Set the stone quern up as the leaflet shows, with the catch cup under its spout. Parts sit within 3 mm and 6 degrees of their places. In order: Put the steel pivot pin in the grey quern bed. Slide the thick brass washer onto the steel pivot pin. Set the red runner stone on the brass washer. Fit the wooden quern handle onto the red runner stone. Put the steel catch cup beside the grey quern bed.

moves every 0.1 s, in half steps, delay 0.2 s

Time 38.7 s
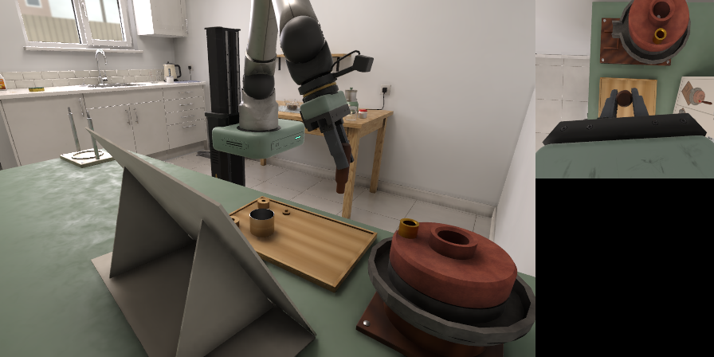C521 R539544377534591476442501419024e506446469

R545470399499552502500
R541480404499550502500
R535492421498540499500
R526504441498530499500
R512512466498518499500
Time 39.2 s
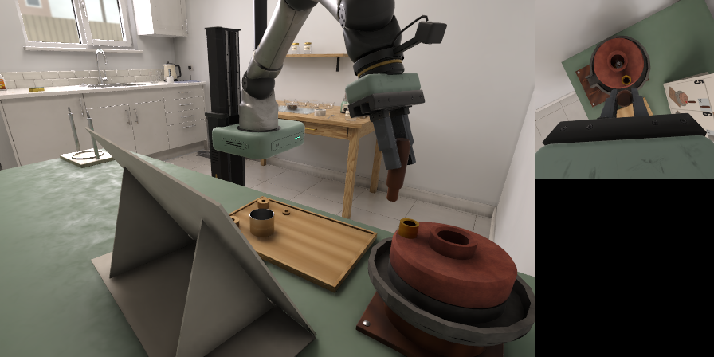C521 R551537351520591463412501453024e524462460

R505516485500508500500
R499510496
R498506499
hold
R500502500
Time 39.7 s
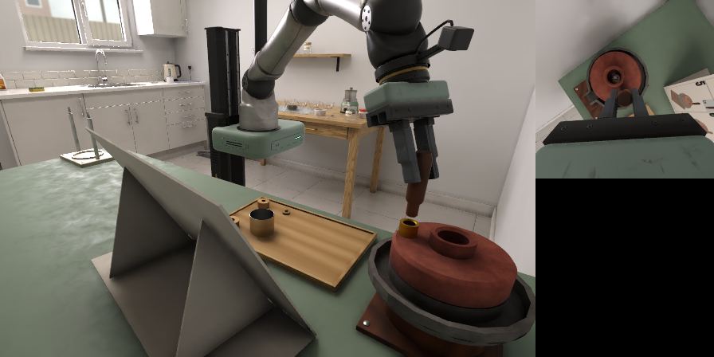C521 R553539347517591462408501461024e527468457

hold
hold
hold
R499502502499500502500
R499506502
R501510503
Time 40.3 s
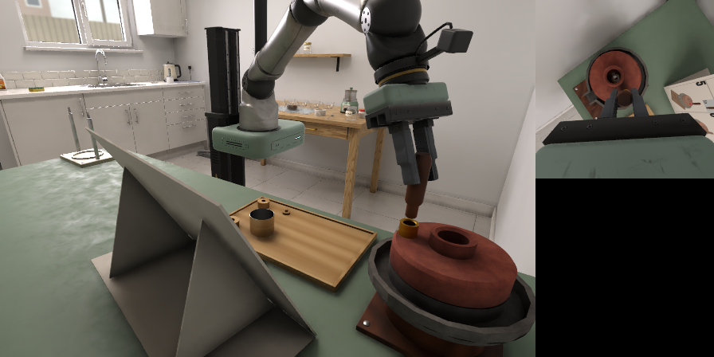C521 R553540347517591462408500461024e527468457

R500512500
R500512500499500502500
R500514500
R499516502
R498516499
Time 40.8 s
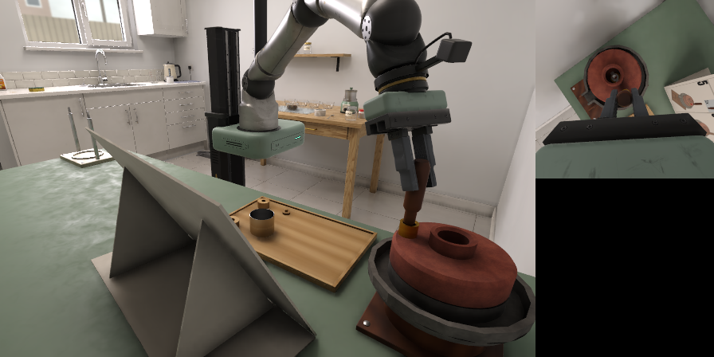C521 R553543347516591461408499461024e528469457

R498516499
R500514500500500500500
R499510502
R499506502
hold
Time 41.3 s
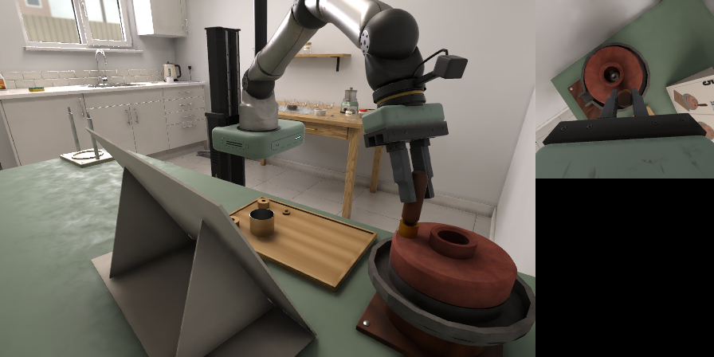C521 R553547347516591461408499461024e528470456

hold
R500502500500500500522
hold
hold
hold
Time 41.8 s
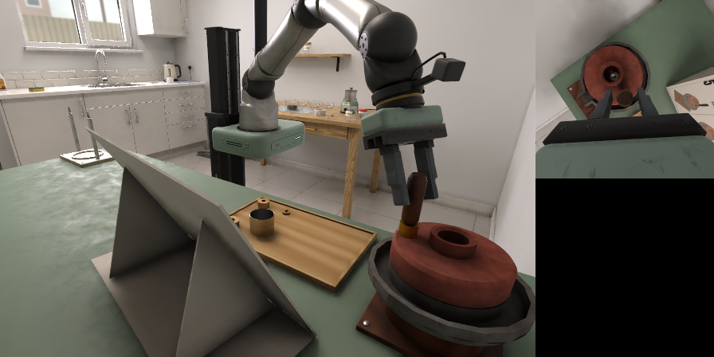C521 R553547347516590461408500461046e528470456

R500494500
R500488500
R500472500
R499456502
R491446507502506501503
R479444518502516501500
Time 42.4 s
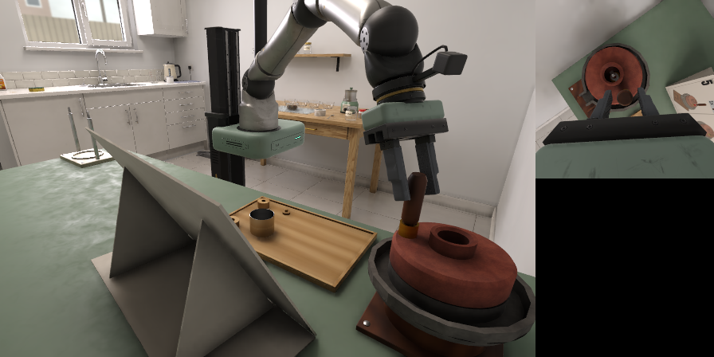C521 R553543347516590461408500461046e527468457

R463456531504526501506
R446480548506536500500
R434508559506544500507
R429532566506550500500
R429550568506552500507
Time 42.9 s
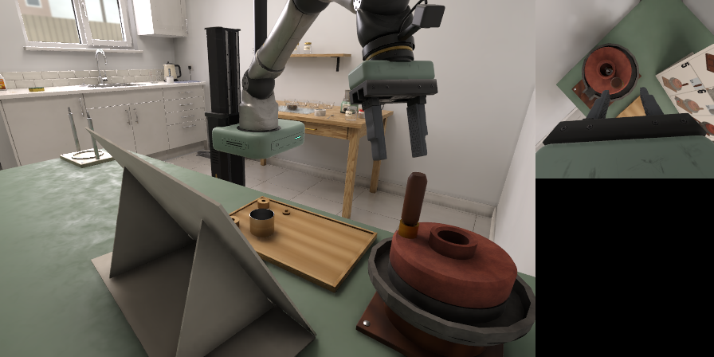C521 R543533356507592461401500483062e529457467

R426562569508552501500e530490530
R425566571508552501506
R427566571507552498500
R425564571507552498504
R427564571507554498500
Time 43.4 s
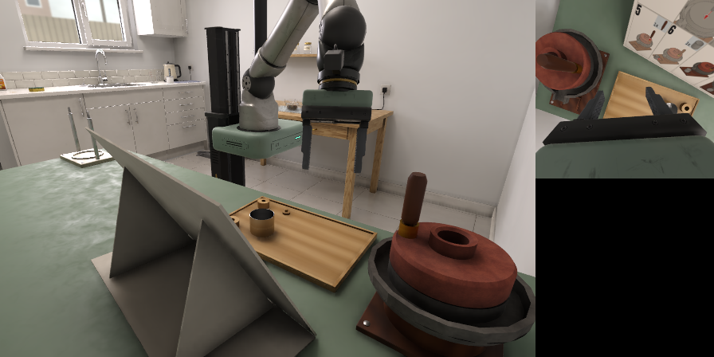C521 R523548375489594468405500532075e535453475

R430566570507552498500
R428564569506552496500
R434560563506546496500
R447554553503538497500
R465542536503526499500
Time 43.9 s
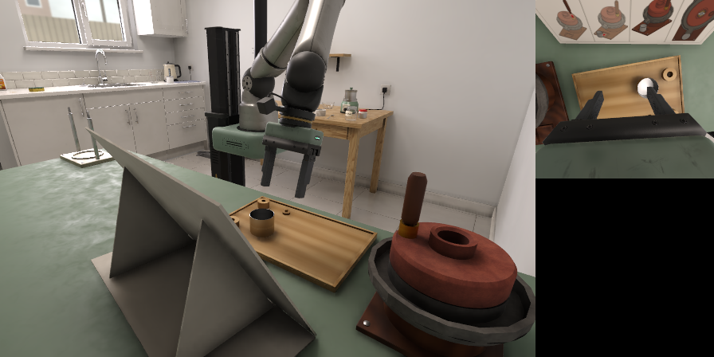C521 R503566394480596481432500574079e537456474

R482528519503514499500
R494516506
R499506502500502500500
hold
R500498500
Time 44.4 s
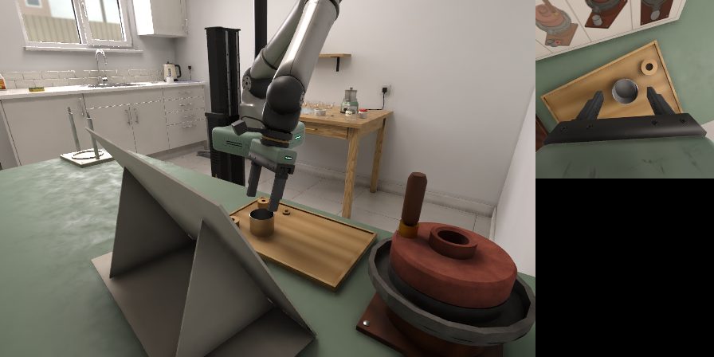C521 R496574401478597486446500584079e537458471

hold
hold
hold
R501508498
R498516499
R498524499
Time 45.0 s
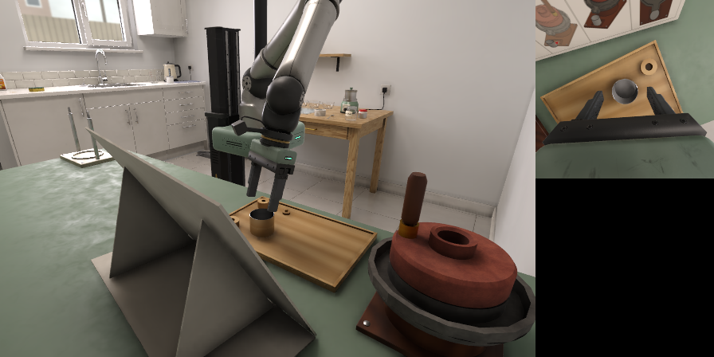C521 R496575401478597486446500584079e537458471

R500532500500498500500
R501536498
R498534499
R500530500
R500526500
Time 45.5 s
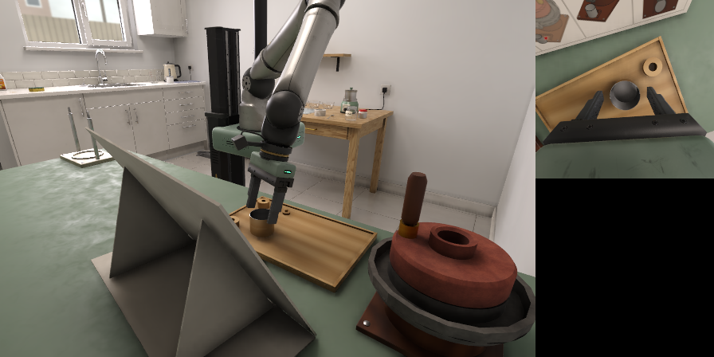C521 R496583401478597486446500584079e537463467

R500518500
R500510500
hold
hold
R500500500500500500460
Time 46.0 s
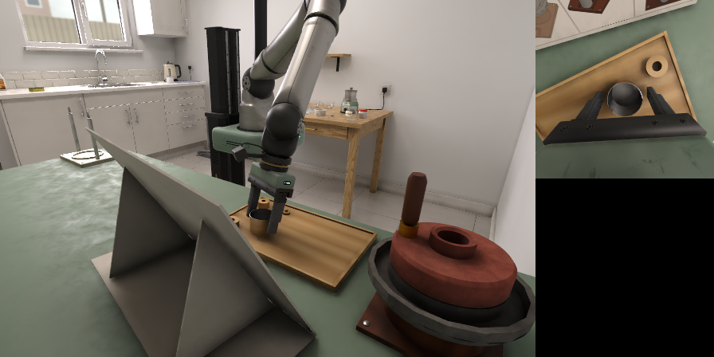C521 R496587400478597486445500584079e536465465

R500500500500500500460
R500500500500500500460
R499500502500500500490
R499500502500500500490
R502500501500500500490
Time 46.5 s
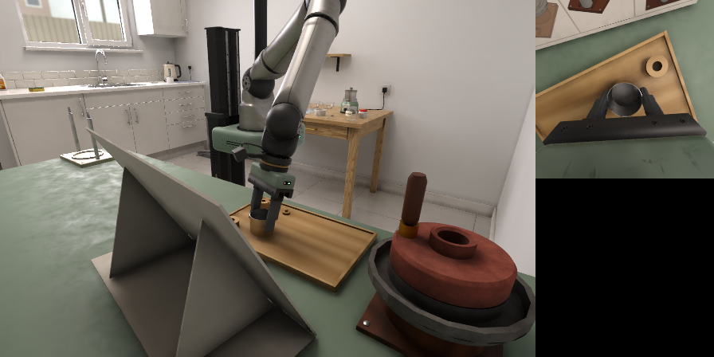C521 R496587400478597486445500584055e536465465

hold
hold
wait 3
R500492500
R503482499
R519472494500498500500
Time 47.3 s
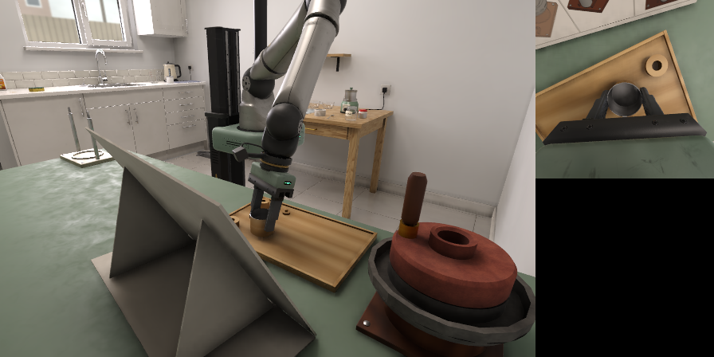C521 R496587401478597486445500584055e537464465

R538466488500494500500
R566464482500490500500
R588466475500486500500e543504533
R605472470500482500500
R609474469500482500500
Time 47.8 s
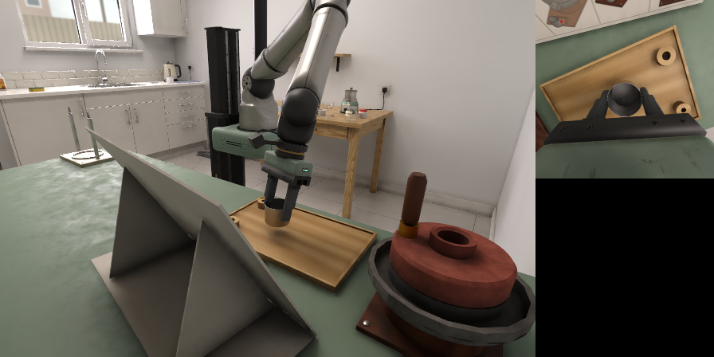C521 R510578397480597485440500580055e543463472

R612474468500482500500
R613474469498482499500
R613474469498484499500
R612474468500482500500
R611476470500482500500
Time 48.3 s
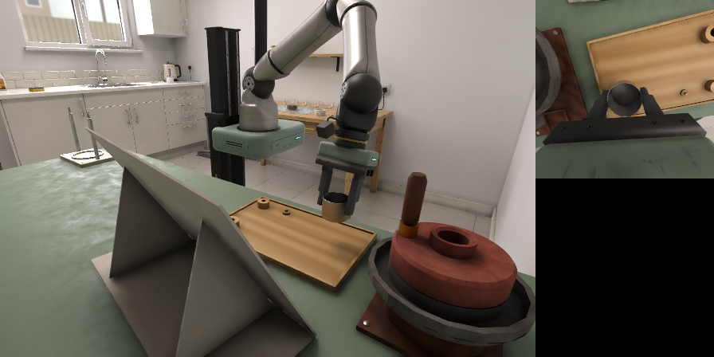C521 R541571388482597481427500569055e553468477

R612474468500482500500
R612474468500482500500
R609480469499482497500
R606494471499484497500
R599510474500486500500
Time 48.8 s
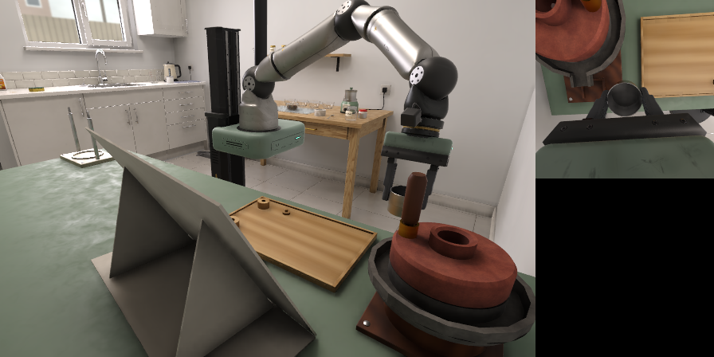C521 R571564380486597479416500555055e558477475

R578528478500488500500
R553536483499490497500
R531534490499494497500
R514528497
R504522499
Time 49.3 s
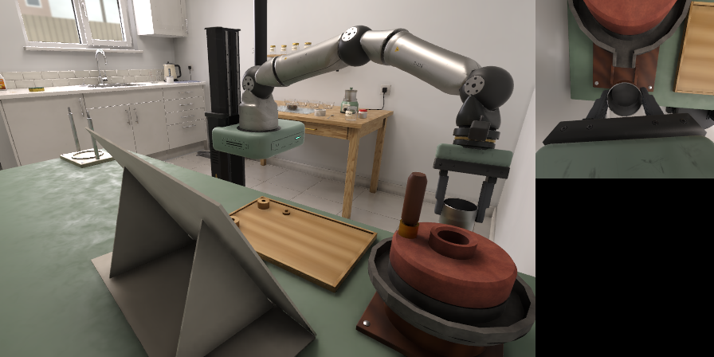C521 R590571375488597477411500546055e560493468

R501518498
R500518500
R500518500
R500518500
R498518499
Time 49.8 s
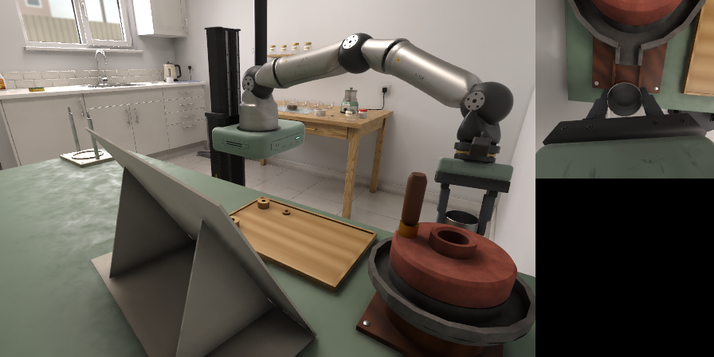C521 R591576374488597477411500546055e561496467

R500518500
R500518500
R500516500
R500514500
R500510500
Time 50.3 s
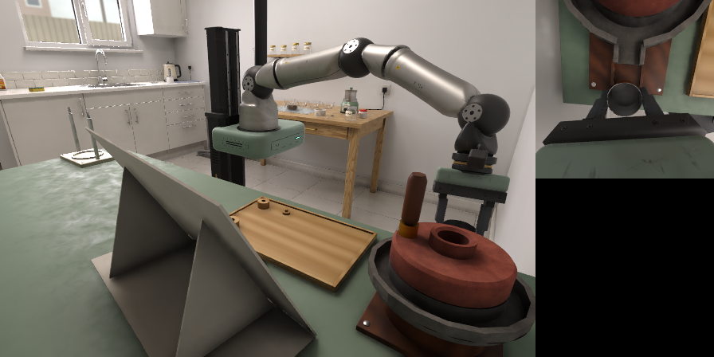C521 R591581374488597477411500546055e561499467

R500506500
hold
hold
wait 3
R500506500
R498512499
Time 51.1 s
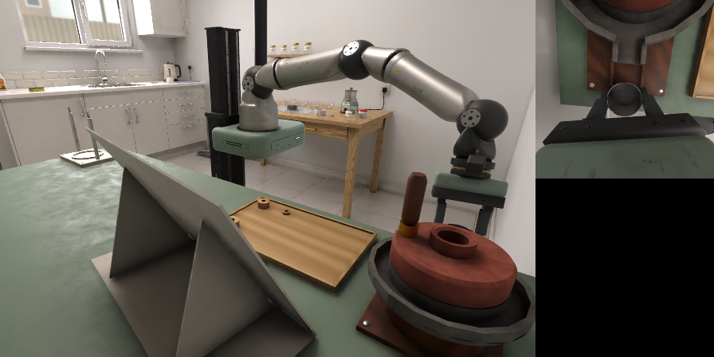C521 R591583374488597477411500546055e561500466

R496516499502498501500
R496516499
R494512494
R490504486
R487500483
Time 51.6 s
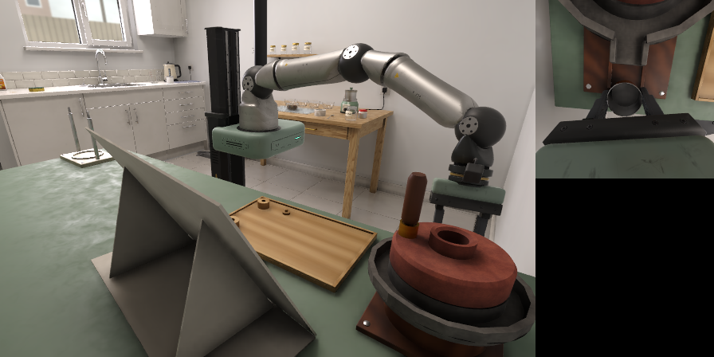C521 R590586374488597478411500546055e561502465

R488502485
R490502486
R488500485
R490500486
R493500489
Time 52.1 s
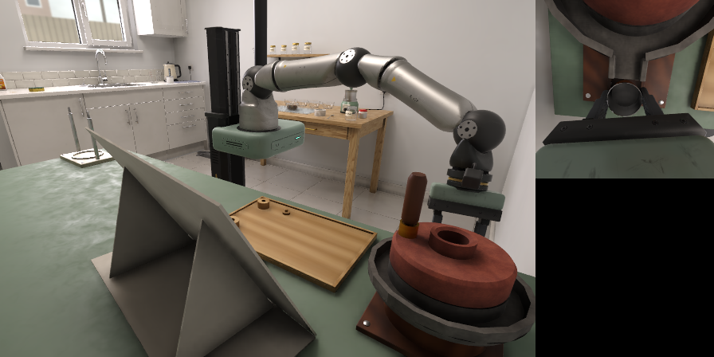C521 R587587369488597478411500546055e557505462

R496504494
R496504499
hold
R500502500
hold
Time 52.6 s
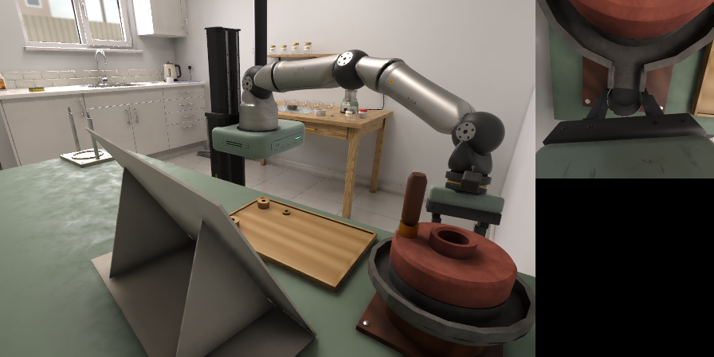C521 R586587368488597477411500546055e556506461

hold
R500502500500500500519
hold
hold
hold
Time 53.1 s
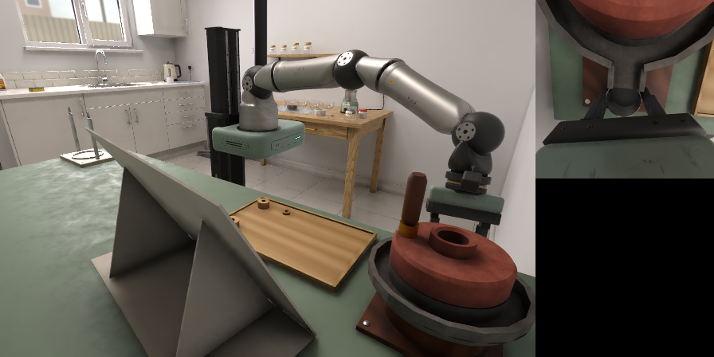C521 R586588368488597477411500546074e557506461

R500496500
R502490501
R503478503
R504464506e509480512
R507450511
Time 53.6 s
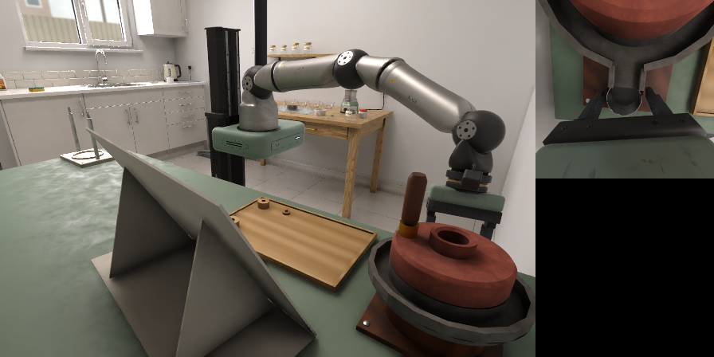C521 R586585368488597477411500546074e557505461

R512442515
R513432516
R514428520
R516426521
R514430520
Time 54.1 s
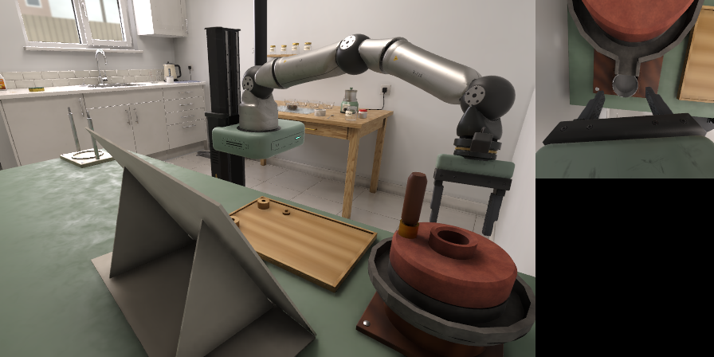C521 R588571372488597477411500546074e558497465

R512444515
R509462512
R504480506
hold
R500498500
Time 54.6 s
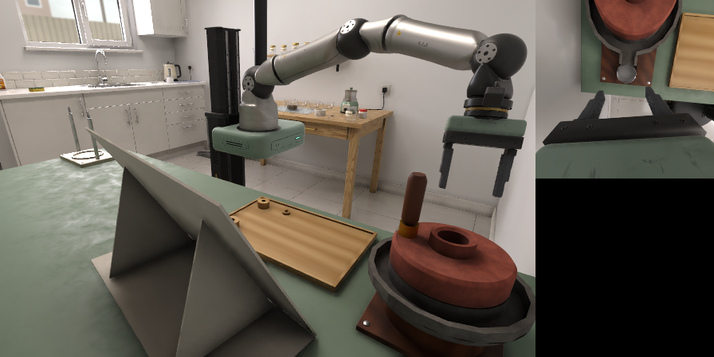C521 R592555376488597477411500546074e559487470

hold
hold
hold
hold
hold
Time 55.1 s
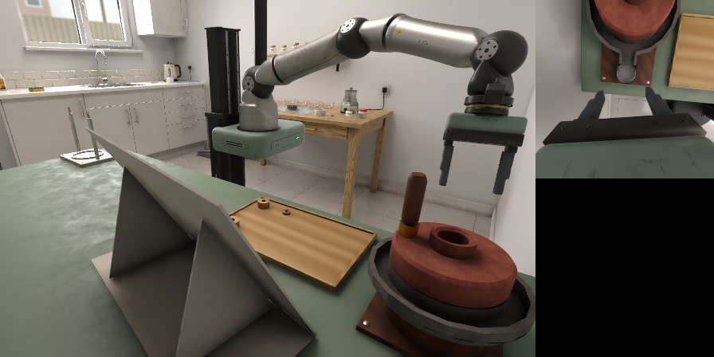C521 R592555376488597478411500546074e559487470

hold
hold
hold
hold
hold
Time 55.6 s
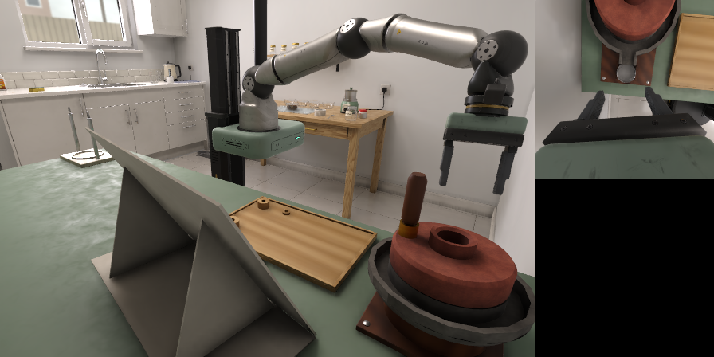C521 R592555376488597478411500546074e559487470

done
